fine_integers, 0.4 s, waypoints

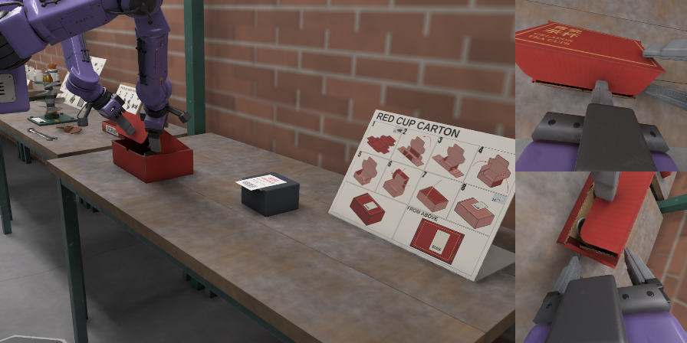R 509 -66 145, 34 54 -77, 58 52 62, 82. L 461 34 149, 64 -1 -77, -2 -100 0, 0. Base. Camera -185 -1387 509, 60 74 -31, 78 -63 2
50917,-6578,14459,10847,26392,10188,8216,46069,3402,14869,29515,-274,10723,0,0,0,0

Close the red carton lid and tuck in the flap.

50847,-6766,14227,10540,26683,9821,8197,46277,3233,14253,29503,-257,10735,0,-4,-1,2
